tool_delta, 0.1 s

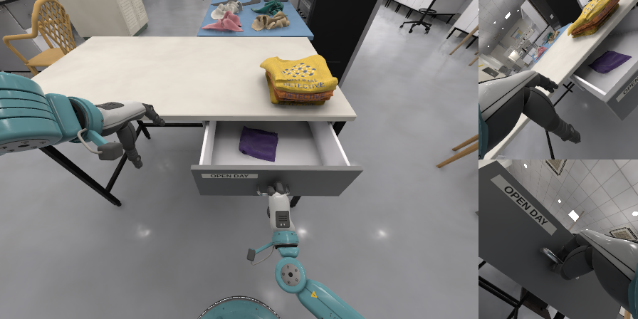R 98 485 264, 0 50 86, 0 -86 50, 0, tips 13 41 123, 21 47 124, 4 46 121. L -207 295 285, 3 99 17, -18 17 -97, 96, tips 15 12 123, 21 -105 124, 4 -106 125. Base. Head 0 52. Camera 1169, 0 79 62, 100 0 0

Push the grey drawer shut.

R499522526500500500500t506530485i498484491m501498499 L500500500t500500501i500499500m500500500 E500500
